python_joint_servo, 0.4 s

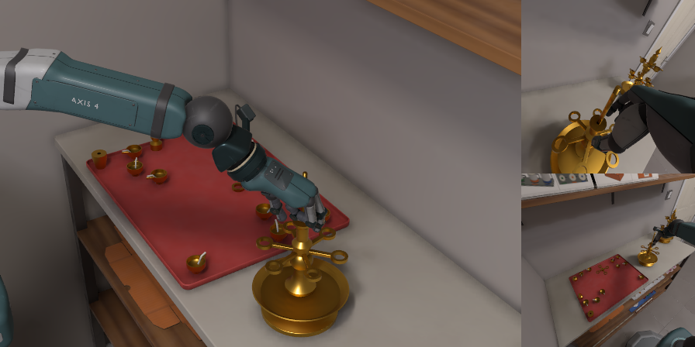R joints 39 14 89 35 30, 557 -358 204, 29 15 -94, 47 -88 1, 29, tips 15 16 124, 15 77 126, 6 43 74. Torso joints 491. Base. Camera -29 -1129 930, 46 70 -55, 83 -55 0
arm.servo_j([0.674, 0.252, 1.561, 0.607, 0.524])
arm.gripper.move(0.029)
arm.move_thumb(0.015, 0.016, 0.124)
arm.move_index(0.015, 0.077, 0.126)
arm.move_middle(0.006, 0.043, 0.074)
torso.move(0.491)
base.move(0.000, 0.000, 0.000)

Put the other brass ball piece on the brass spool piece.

arm.servo_j([0.654, 0.088, 1.721, 0.598, 0.558])
arm.gripper.move(0.032)
arm.move_thumb(0.015, 0.014, 0.124)
arm.move_index(0.015, 0.079, 0.126)
